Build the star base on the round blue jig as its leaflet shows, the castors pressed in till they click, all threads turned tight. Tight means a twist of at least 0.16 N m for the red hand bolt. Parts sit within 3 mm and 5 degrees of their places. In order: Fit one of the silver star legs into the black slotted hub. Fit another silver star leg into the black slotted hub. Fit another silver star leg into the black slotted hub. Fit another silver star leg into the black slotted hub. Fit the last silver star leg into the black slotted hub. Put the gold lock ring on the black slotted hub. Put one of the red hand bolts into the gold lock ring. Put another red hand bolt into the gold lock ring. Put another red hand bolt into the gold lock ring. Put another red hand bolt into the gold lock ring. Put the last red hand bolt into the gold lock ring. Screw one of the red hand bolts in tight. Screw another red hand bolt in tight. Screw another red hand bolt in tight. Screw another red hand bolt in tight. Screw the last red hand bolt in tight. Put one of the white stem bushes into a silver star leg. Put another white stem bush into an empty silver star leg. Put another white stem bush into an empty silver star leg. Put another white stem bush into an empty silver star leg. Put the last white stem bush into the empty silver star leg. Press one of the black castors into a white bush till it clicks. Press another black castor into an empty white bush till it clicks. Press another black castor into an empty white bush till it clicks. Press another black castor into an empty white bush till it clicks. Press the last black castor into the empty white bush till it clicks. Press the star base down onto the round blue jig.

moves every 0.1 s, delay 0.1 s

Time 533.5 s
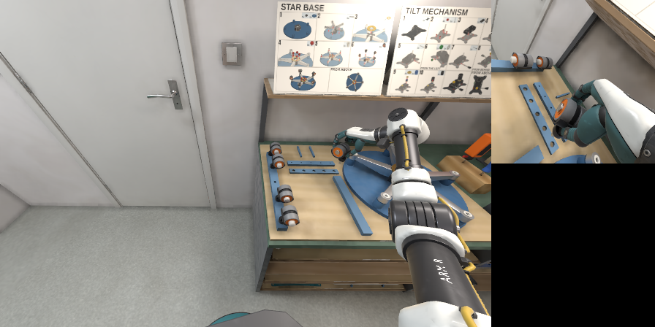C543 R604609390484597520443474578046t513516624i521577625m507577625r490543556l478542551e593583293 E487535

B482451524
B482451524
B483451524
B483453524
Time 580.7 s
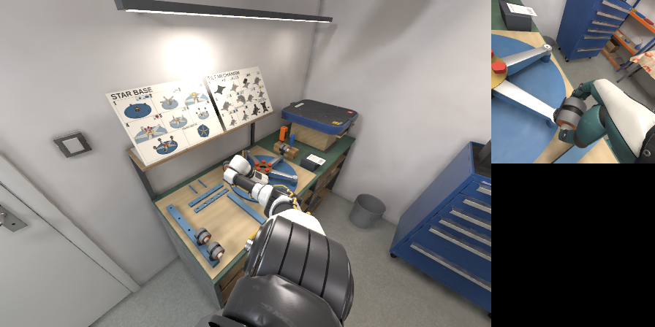C538 R520668412501598521599501489058t515509625i524581625m506584625r490543556l478542551e528608332 E435538

R500509499498500501500
R500512499
R500514500497500501500
R499515500
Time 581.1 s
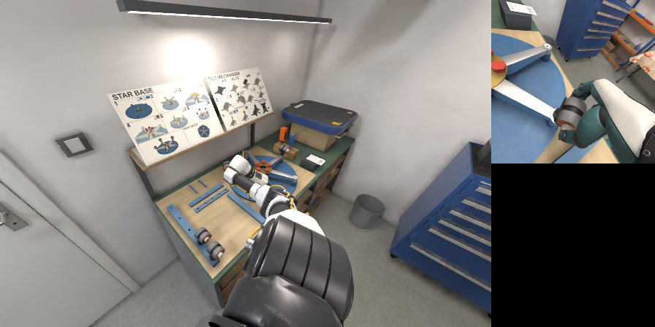C538 R520669414501598520599501489058t515509625i524581625m506584625r490543556l478542551e525608333 E435538

R499517500
hold
Ri498469492
hold
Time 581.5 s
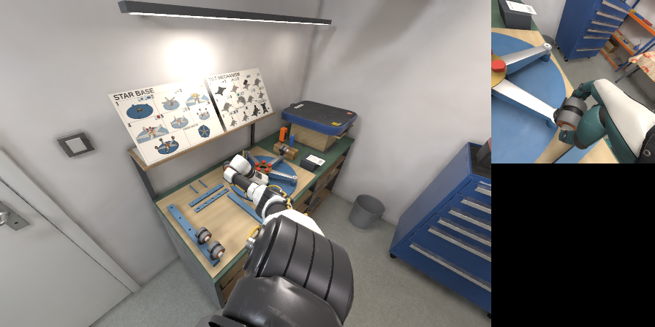C538 R521669416501598520599501488058t514509624i523580625m505583625r490543556l478542551e522608335 E435538

hold
hold
R499512499
R499507499500499501500
R499503499501499500500
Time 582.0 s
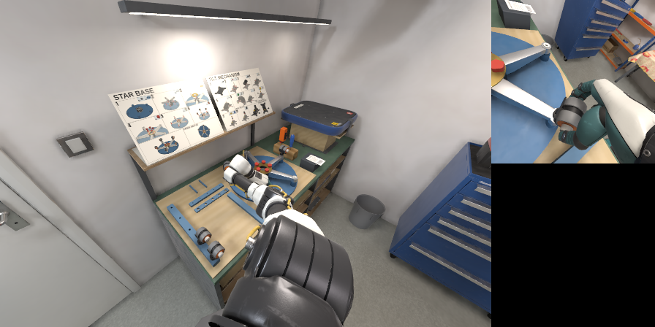C538 R521669415501598519599501488058t515508624i525580625m506583625r490543556l478542551e523608335 E435538

R499500498t504551485i497477496m499476494
R499500498501499500500t501518499i499492500m500491499
Rt500499500i500501500m500501500
R499500498t500497500i500503500m501503500
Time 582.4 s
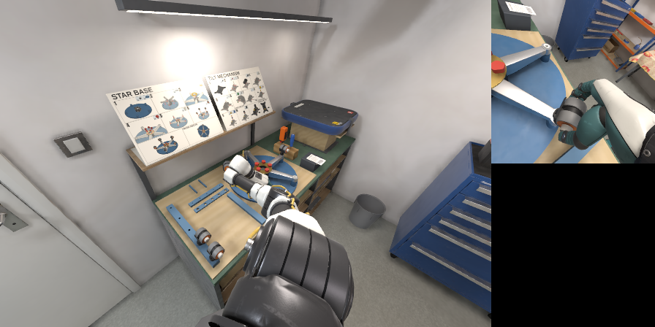C538 R520669413501598521599501488060t515507624i525581625m505584625r490543556l478542551e526608332 E435538

Rt500496499i500505500m501505500
Rt500486499i499516500m501516500r500498504l501498502
R499498498t500491500i499515500m500513500r500499504l500499503
Rt500497500i499506500m500504500r500498507l500498506
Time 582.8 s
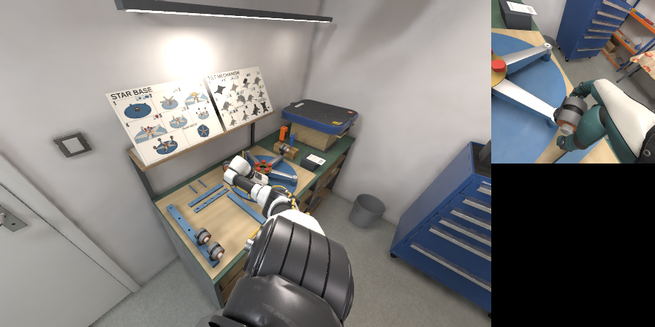C538 R520670412501598521599501489082t515497624i525593626m506596625r490541558l479541552e527608331 E435538

R500495498t500504501i499498500m500495500
R500488498i499496500r500500504l500500503
R500478499t500503500r500500502l501500502
R500468498t500502500r500500502
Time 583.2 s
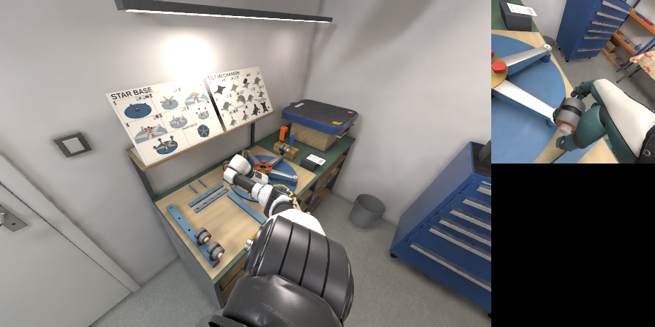C538 R520667412501598521599501489080t515499624i524594625m506594625r490541564l478540558e528607332 E435538

R498463497500498500500
R493472492499492500500r500500501l500500501
R487486486498486500500
R483498482498482500500
